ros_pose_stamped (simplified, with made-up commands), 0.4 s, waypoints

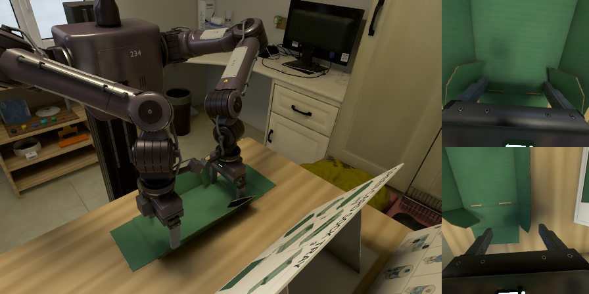R 566 -151 888, -3 1 -100, 100 -3 -3, 92. L 507 96 814, 0 0 -100, -100 3 0, 110. Base. Camera 962 -339 1395, -62 55 -56, 65 76 3
right_pose: {position: {x: 0.5661, y: -0.1514, z: 0.8883}, orientation: {x: -0.718, y: -0.696, z: 0.009, w: 0.013}}
right_gripper: {position: 0.0916}
left_pose: {position: {x: 0.5067, y: 0.0960, z: 0.8137}, orientation: {x: -0.695, y: 0.719, z: 0.001, w: 0.002}}
left_gripper: {position: 0.1099}
base: {forward: 0.0000, left: 0.0000, turn_left: 0.000}

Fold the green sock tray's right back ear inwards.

right_pose: {position: {x: 0.5636, y: -0.1625, z: 0.8424}, orientation: {x: -0.716, y: -0.696, z: 0.042, w: 0.041}}
left_pose: {position: {x: 0.5068, y: 0.0958, z: 0.8035}, orientation: {x: -0.696, y: 0.718, z: -0.001, w: 0.000}}
left_gripper: {position: 0.1100}
base: {forward: -0.0002, left: 0.0000, turn_left: 0.000}
